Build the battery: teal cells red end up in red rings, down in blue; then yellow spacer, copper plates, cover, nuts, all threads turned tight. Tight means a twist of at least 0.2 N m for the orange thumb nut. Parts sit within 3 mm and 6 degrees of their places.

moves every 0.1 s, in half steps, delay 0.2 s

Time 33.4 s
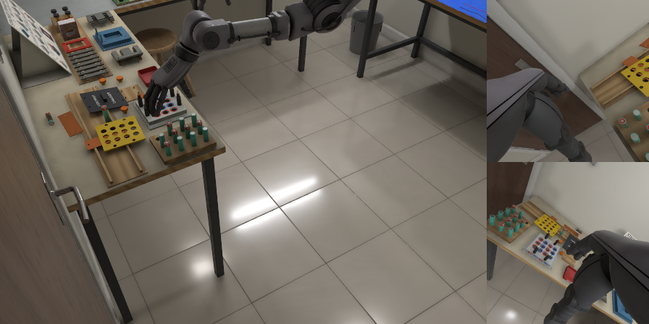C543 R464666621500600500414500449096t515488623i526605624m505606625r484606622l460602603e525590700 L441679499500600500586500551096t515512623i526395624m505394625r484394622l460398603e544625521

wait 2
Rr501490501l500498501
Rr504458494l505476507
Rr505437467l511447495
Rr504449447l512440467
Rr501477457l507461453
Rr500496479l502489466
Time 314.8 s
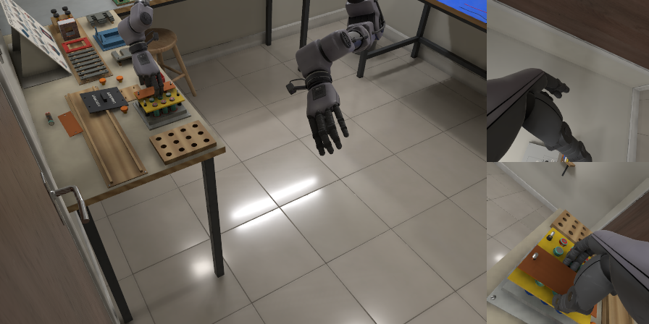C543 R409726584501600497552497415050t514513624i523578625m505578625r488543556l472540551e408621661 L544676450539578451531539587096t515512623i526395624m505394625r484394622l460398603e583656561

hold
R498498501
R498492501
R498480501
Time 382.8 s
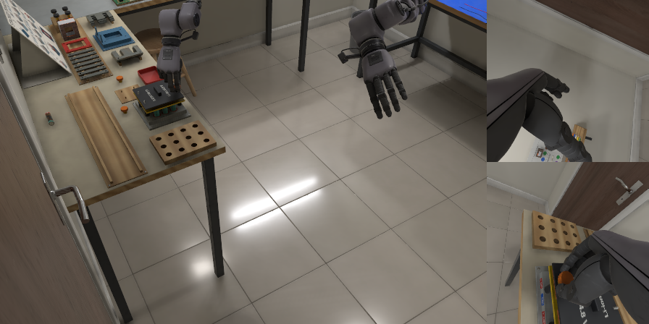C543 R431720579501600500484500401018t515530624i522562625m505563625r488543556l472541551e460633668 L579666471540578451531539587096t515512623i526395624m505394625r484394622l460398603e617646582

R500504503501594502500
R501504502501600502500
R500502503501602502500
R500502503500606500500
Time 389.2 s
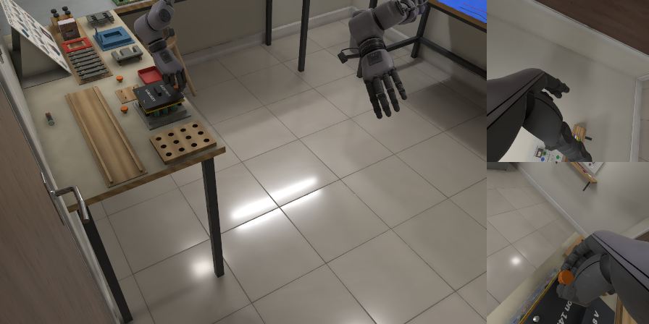C543 R431720579500600501560501420020t515530624i522565625m505565626r489540561l473538556e441631658 L579666472540578451531539587096t515512623i526395624m505394625r484394622l460398603e617646582

R503500500498598501500
R503500500498594501500t500508498r500501498l500501498
R502500499500592503500
R502500499500592503500i500495499r500501498l500501498
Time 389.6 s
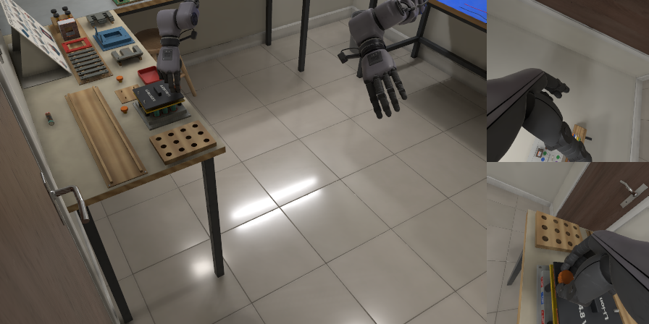C543 R431720579501600500481501402020t515530624i522565625m505564626r488541558l473539553e464635668 L579666472540578451531539587096t515512623i526395624m505394625r484394622l460398603e617646582

R502500499500594503500
R500500500501598502500
R500500500501608502500
R500500500501614502500
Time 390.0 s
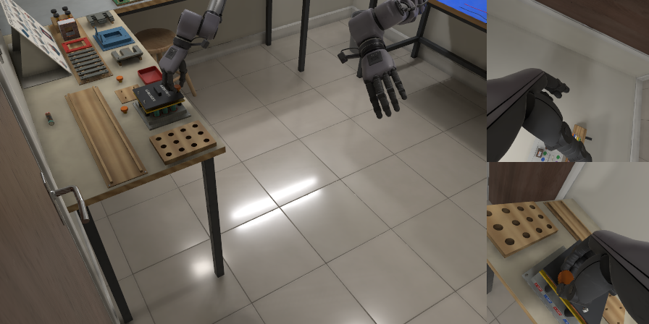C543 R431720579501600500428501430020t515530624i522565625m505564626r488542556l472540551e479639664 L579666472540578451531539587096t515512623i526395624m505394625r484394622l460398603e617646582

R500500500501618502500
R500500500501616502500
R498500501503616500500
R498500501503616500500
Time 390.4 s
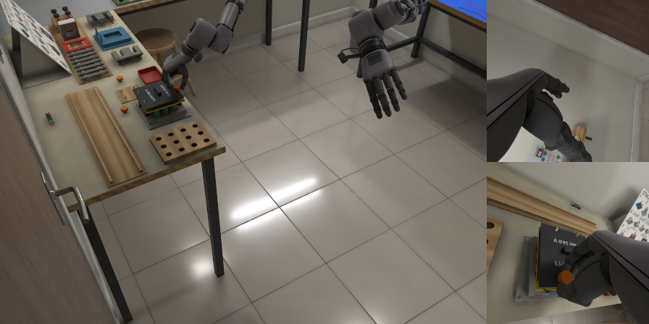C543 R431720578500600498402501519020t515530624i522565625m505564626r488542556l472540551e491648644 L579666472540578451531539587096t515512623i526395624m505394625r484394622l460398603e617646582

R500500500503616500500
R500500500503604498500
R498500501503580498500
R500498500503552498500
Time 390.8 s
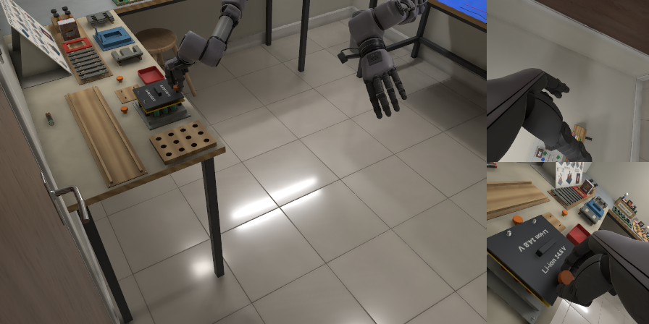C543 R430720578499600499442500581020t515530624i522564625m505564625r488542556l472540551e486651629 L579666472540578451531539587096t515512623i526395624m505394625r484394622l460398603e617646582

R500498500502524499500
hold
hold
hold
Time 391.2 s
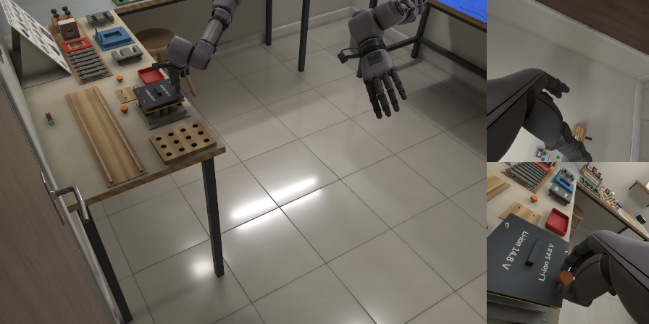C543 R430720578499600500471500596020t515530624i522564625m505564626r488542556l472540551e479652621 L579666472540578451531539587096t515512623i526395624m505394625r484394622l460398603e617646582

R501500502500498500500t501504499i500498499m500497499
R501500502500492500500t501500500i500500501m500499500
R501500502500472500500t500499500i500501500m500501500
R502500499500450500500i500501500
R502500499500424500500t499499500m500502500
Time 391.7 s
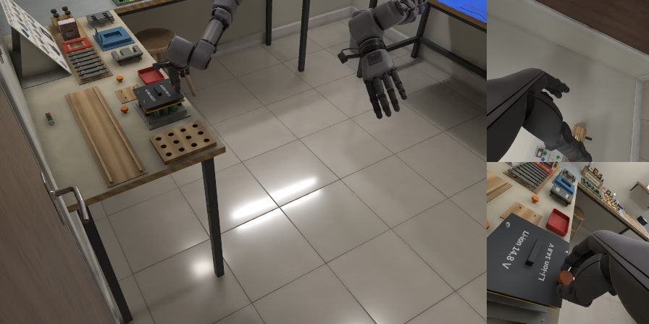C543 R430720578499600500466500594021t515528624i522565626m505564626r488542556l472540551e481652622 L579666472540578451531539587096t515512623i526395624m505394625r484394622l460398603e617646582

R500500500500404500500i500502500m500502500
R501500502500398500500t500497500i500503500m500503500
R503500500498394501500t500498500m500502500
R503500500498392501500i500501500m500502500r500499503l500499502
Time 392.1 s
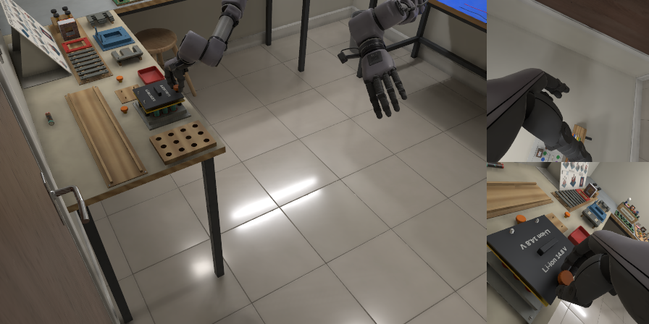C543 R430720578500600500424500565024t515527624i522566626m505566626r488542556l472540551e488651631 L579666472540578451531539587096t515512623i526395624m505394625r484394622l460398603e617646582

R501500502498392501500r500499505l500499504
R500498503497394500500r500499505l500499504
R500498503499394498500r500499506l500499505
R500500503499394498500r500499505l500499504
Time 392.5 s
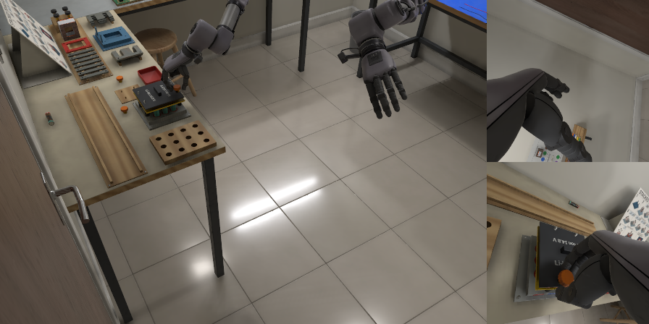C543 R431720579500600501400500490028t515526624i522568626m505568626r488541559l473539553e491646650 L579666472540578451531539587096t515512623i526395624m505394625r484394622l460398603e617646582

R500500500497398500500l500499503
R500498500497402500500r500500502
R498498501499408498500l500500501
R497498500499408498500
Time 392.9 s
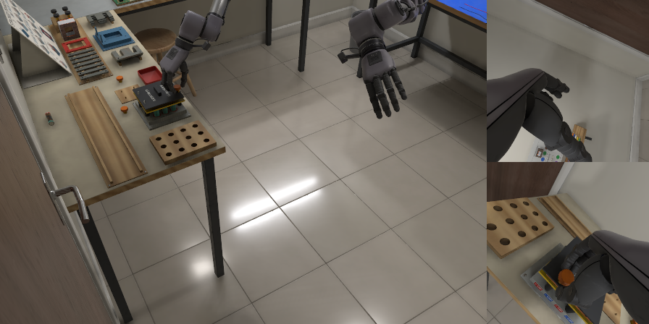C543 R431721579500600501436501423028t515526624i522568626m505569626r489540565l473538558e479639664 L579666472540578451531539587096t515512623i526395624m505394625r484394622l460398603e617646582

R497498500499410498500
R498498501500408497500
R500498500500400497500
R499498498500394497500
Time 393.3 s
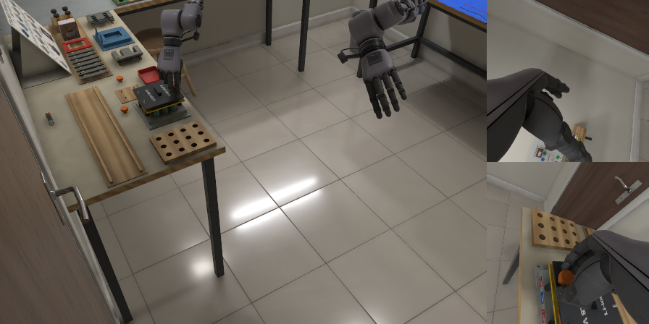C543 R431721579498600500500500400028t515526624i522568626m505569626r489540566l473538559e459633668 L579666472540578451531539587096t515512623i526395624m505394625r484394622l460398603e617646582

R499498498502394496500
R499496498502394496500
R498496497500392497500
R499498498500392497500
